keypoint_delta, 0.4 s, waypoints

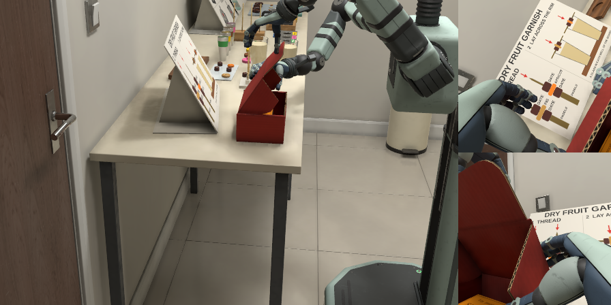R 123 576 1833, -26 35 -90, -86 -51 5, 72, tips 11 -2 105, 18 82 105, 3 83 106, -11 82 102. L 103 449 1744, -13 99 2, 92 13 -38, 70, tips 13 1 105, 17 -81 106, 4 -82 105, -10 -82 102. Base. Camera 702, 0 41 91, 100 -1 0

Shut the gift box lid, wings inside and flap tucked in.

R500499500487492501512507500t504514501i500492502m500498500r500496501 L521531498504499498496499502t500502500i500500500m500500500r500500500 B500500500
